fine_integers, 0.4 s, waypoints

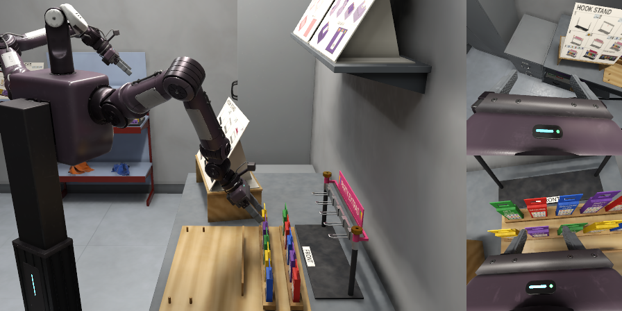R 272 -598 151, 30 -56 -77, -88 -48 0, 74. L 587 221 510, 48 -50 -72, -72 -69 0, 110. Base. Camera -929 -1208 827, 81 48 -33, 51 -86 0
27171,-59842,15063,22997,-13565,8199,7401,58654,22110,51016,24553,-10447,9961,11000,0,0,0

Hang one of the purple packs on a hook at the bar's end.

27846,-57009,13622,22935,-13541,8362,7401,58687,22078,51012,24547,-10438,9955,11000,10,6,5
